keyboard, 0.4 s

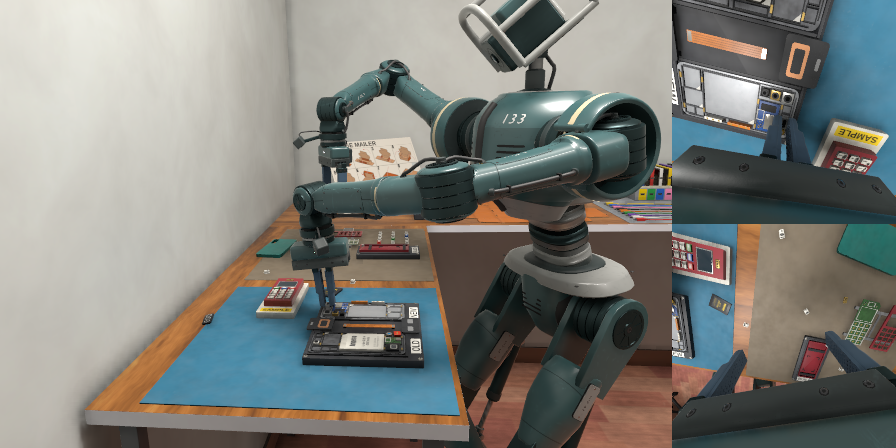R -12 231 1284, -1 100 -1, -31 0 95, 110. L -32 391 974, 10 99 -2, -99 10 13, 8. Base. Camera 429, -1 23 97, 100 4 0

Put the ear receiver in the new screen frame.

L> f4 x1
